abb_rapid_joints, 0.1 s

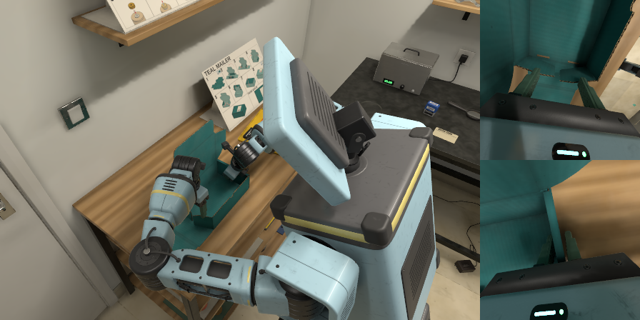R joints 105 31 -103 105 48 -77 80, 540 -140 823, 45 -11 -89, 3 -99 13, 21. L joints 104 27 -85 94 81 -90 -23, 510 102 887, -1 -2 -100, -100 -1 1, 75. Torso joints 421. Base. Camera 1 549 1802, 40 -57 -72, -81 -58 1
T_ROB_R: MoveAbsJ [105.0,30.9,-103.2,104.9,48.4,-76.5,80.3], vmax, fine, tool0;
T_ROB_R: g_MoveTo 20.8;
T_ROB_L: MoveAbsJ [103.7,26.8,-84.9,93.8,80.7,-90.0,-22.9], vmax, fine, tool0;
T_ROB_L: g_MoveTo 74.5;
Set_torso [421.0];
Set_base [0.0,0.0,0.0];

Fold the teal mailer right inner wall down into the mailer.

T_ROB_R: MoveAbsJ [104.0,31.1,-103.6,104.9,45.9,-75.4,82.1], vmax, fine, tool0;
T_ROB_L: MoveAbsJ [104.1,27.4,-84.8,95.4,80.5,-90.8,-19.8], vmax, fine, tool0;
T_ROB_L: g_MoveTo 75.1;
Set_torso [419.8];
Set_base [0.0,-0.1,0.0];
